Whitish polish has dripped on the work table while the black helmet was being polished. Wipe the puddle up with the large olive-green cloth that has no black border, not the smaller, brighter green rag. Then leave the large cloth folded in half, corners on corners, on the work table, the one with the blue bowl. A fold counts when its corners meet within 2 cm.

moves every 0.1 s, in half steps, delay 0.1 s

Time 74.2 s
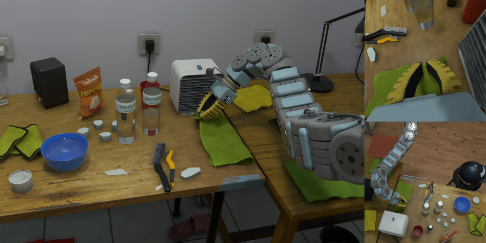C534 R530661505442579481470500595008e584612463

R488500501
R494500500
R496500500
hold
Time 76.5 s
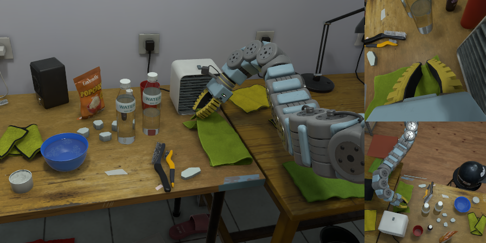C534 R527660506442579481469501595011e581610464

R497512510
R496510506
R498508502
R500506500
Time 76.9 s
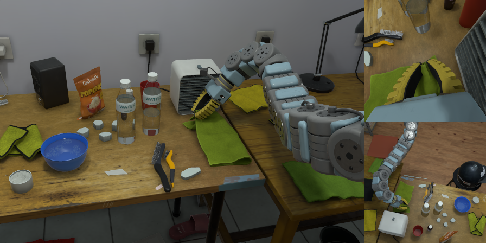C534 R526662508441579481470501595011e579609466

hold
hold
hold
R500504500
R500508502
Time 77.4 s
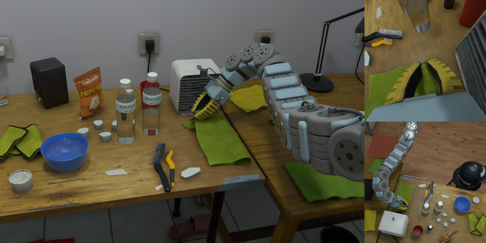C534 R526663508442579481470500595011e579609466

R498512502
R498516504
R498518504
R498518504
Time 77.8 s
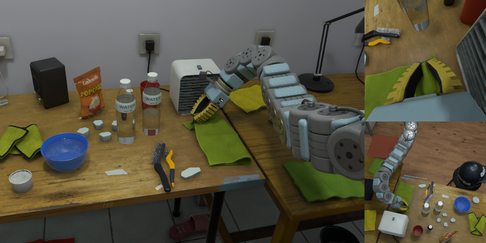C534 R526666509442579481470501595011e578610466

R496514502
R498508502
hold
R500500502
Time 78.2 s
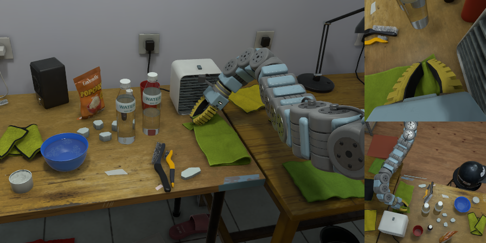C534 R525669509442579481470501595011e577610467

hold
hold
hold
R500502498500498500500
R498502498500496500500
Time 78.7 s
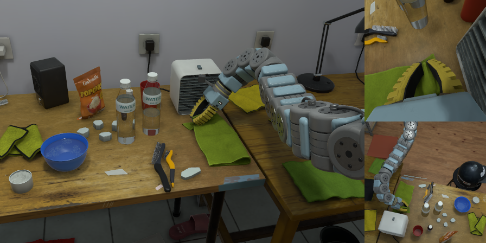C534 R525669509442579481470500595011e577610467

R494502496500492500500
R492502494502490500500
R490504493502490500500
R491506490500490500500
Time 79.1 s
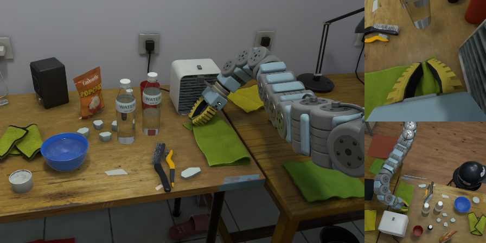C534 R524670508443579478465500594011e576609468

R494502496500492500500
R496502496500494500500
hold
hold
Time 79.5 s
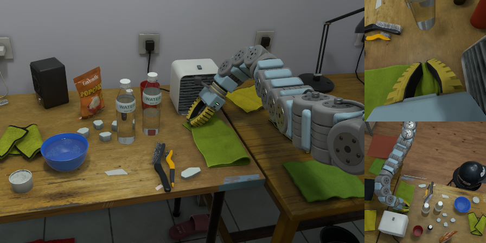C534 R522670507444579475459500591011e574607470

hold
hold
R500500500500498500503
hold
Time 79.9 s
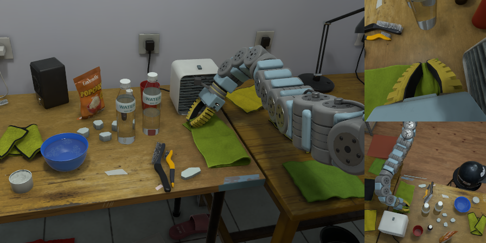C534 R522671507444579475458500591011e574607470

R500500502500500500504
R498500502
R498498504500500500505
R498494506
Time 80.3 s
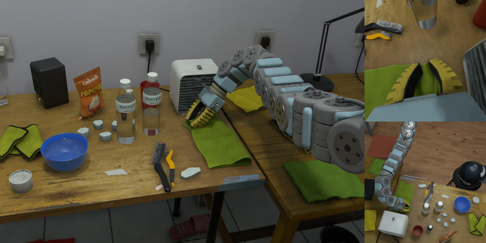C534 R522671507444579474458500591024e573606470

R498490506
R500484502
R504474500500502500505
R510466493498504500500
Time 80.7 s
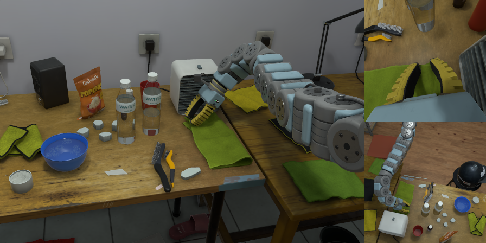C534 R522668508444579474458500591030e573603471

R513458489498506502504
R521458481498510504500
R528462468498512504506
R534460460498516504500
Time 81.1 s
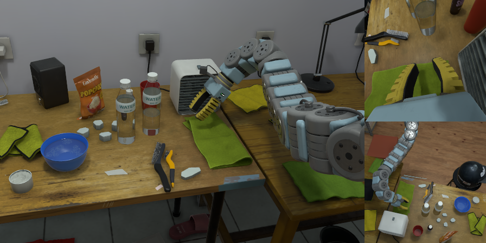C534 R526658505441578478464499593041e578607466

R536460456498518506500e586534453
R536466454496518506504
R536470456496516506500
R526472467496512506500
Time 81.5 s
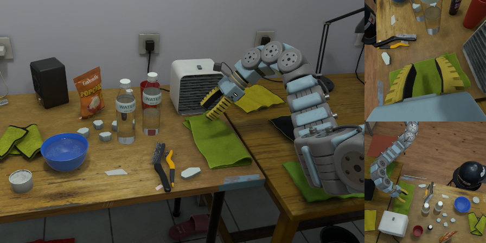C534 R534650495437576486477499597049e595614455

R519482477496508504500
R509490487496506504500
hold
hold
